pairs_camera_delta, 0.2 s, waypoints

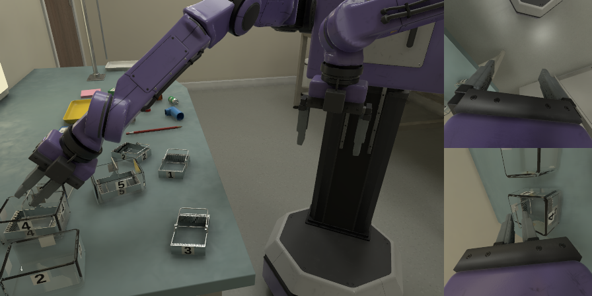R -347 83 579, -74 65 18, 64 60 47, 20. L 208 -12 622, 0 88 47, 91 19 -36, 94. Camera 431, 0 -88 -47

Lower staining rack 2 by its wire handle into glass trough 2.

R: position x=+23 y=-25 z=+3 rotation rx=+0.7 ry=+4.8 rz=-2.0 | L: position x=+0 y=+0 z=+0
